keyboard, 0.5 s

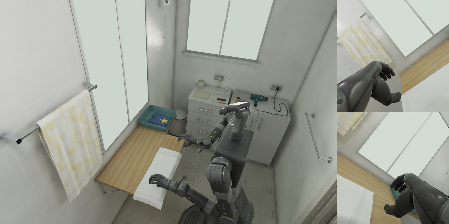R 150 1216 1260, -60 74 29, -66 -67 33, 49, tips 15 15 124, 21 79 125, 4 79 125, -13 79 122, -28 82 110. L -55 1213 870, -60 74 30, 66 67 -33, 49, tips 15 -15 124, 21 -79 125, 4 -79 125, -13 -79 122, -28 -82 110. Base. Camera 1356, 2 58 81, 100 -3 0

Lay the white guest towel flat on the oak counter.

R> x1 B 13 -41 5.9
